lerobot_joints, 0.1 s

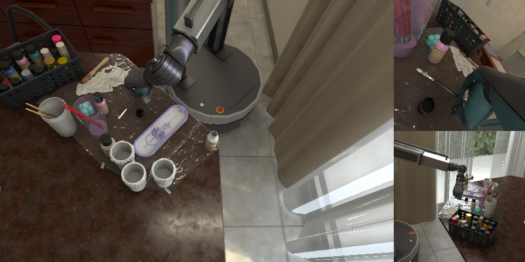R joints 74 77 178 -38 -82 101, 118 -656 803, 0 0 -100, -98 -21 0, 0, tips 18 39 103, 20 53 103, 7 33 79, -8 29 72, -16 30 62. Torso joints 649. Camera 581 -945 1587, -26 38 -89, 72 69 9
{"j1.pos": 74.1, "j2.pos": 77.2, "j3.pos": 178.0, "j4.pos": -37.7, "j5.pos": -82.0, "j6.pos": 100.8, "grip.pos": 0, "thumb_x.pos": 17.9, "thumb_y.pos": 39.3, "thumb_z.pos": 103.5, "index_x.pos": 20.2, "index_y.pos": 52.5, "index_z.pos": 102.5, "middle_x.pos": 6.6, "middle_y.pos": 32.6, "middle_z.pos": 78.8, "ring_x.pos": -8.2, "ring_y.pos": 29.4, "ring_z.pos": 71.7, "little_x.pos": -16.4, "little_y.pos": 30.3, "little_z.pos": 62.3, "t1.pos": 648.6}

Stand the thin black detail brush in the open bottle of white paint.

{"j1.pos": 74.1, "j2.pos": 77.5, "j3.pos": 177.7, "j4.pos": -37.7, "j5.pos": -82.3, "j6.pos": 100.5, "grip.pos": 0, "thumb_x.pos": 18.6, "thumb_y.pos": 42.9, "thumb_z.pos": 101.3, "index_x.pos": 20.6, "index_y.pos": 49.5, "index_z.pos": 100.7, "middle_x.pos": 6.6, "middle_y.pos": 31.9, "middle_z.pos": 76.0, "ring_x.pos": -8.2, "ring_y.pos": 28.7, "ring_z.pos": 68.6, "little_x.pos": -16.4, "little_y.pos": 30.6, "little_z.pos": 60.3, "t1.pos": 648.6}
